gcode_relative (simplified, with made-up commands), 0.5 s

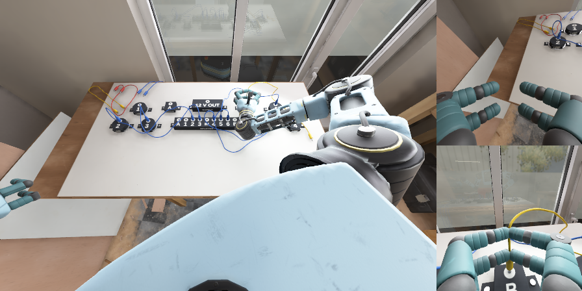R 509 -424 96, 79 -61 -5, -61 -79 0, 0, tips 19 -6 109, 19 5 109, -19 7 108, -19 -6 108. L 460 394 182, 78 0 -62, -18 -95 -23, 26, tips 19 21 109, 19 -21 109, -19 -21 109, -19 21 109. Base. Head -30 61. Camera 108 -32 575, 41 -24 -88, -51 -86 0

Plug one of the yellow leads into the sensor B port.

T1 G91 G1 X-0.3 Y0.7 Z-3.5
T1 M100 (thumb) 0.0 3.7 -4.6
T1 M100 (index) 0.0 -6.2 -7.1
T1 M100 (middle) 0.0 -5.9 -7.7
T1 M100 (ring) 0.0 6.1 -7.4
T2 G91 G1 X0.0 Y0.0 Z0.0 A0.0 B0.0 C0.0 S25.5
